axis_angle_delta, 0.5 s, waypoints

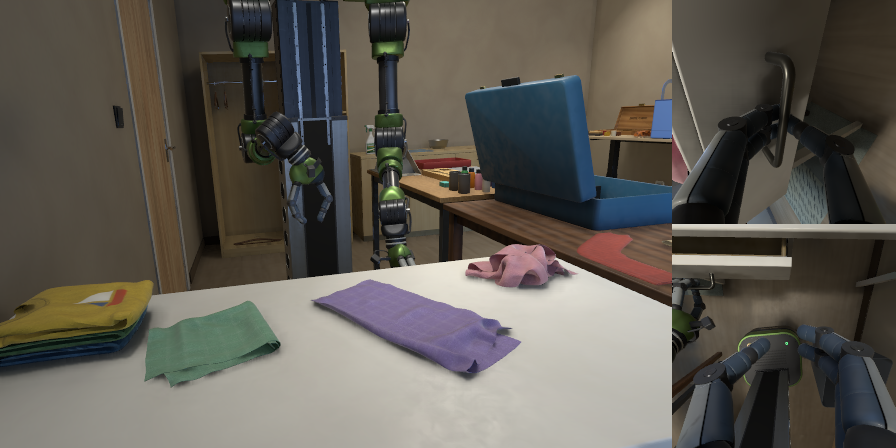R 395 -148 907, 17 0 -99, 0 -100 0, 30, tips 0 -24 145, 12 23 147, -12 23 147. L 504 88 699, 81 -7 -58, -57 4 -82, 0, tips 0 4 143, 12 -2 144, -12 -2 145. Base. Camera 1448 -411 1149, -93 29 -24, 31 95 -4

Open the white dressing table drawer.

right position: 0.0 0.0 0.0; rotation: -0.03 0.09 1.00 0.5; gripper: 3.0; thumb: 0.0 0.0 0.0; index: 0.0 0.0 0.0; middle: 0.0 0.0 0.0
left position: -0.6 -0.1 0.2; rotation: 0.96 0.27 0.11 0.2; thumb: 0.0 -1.7 -1.0; index: 0.0 1.3 -0.8; middle: 0.0 1.4 -0.7
base: 0.0 0.0 0.0
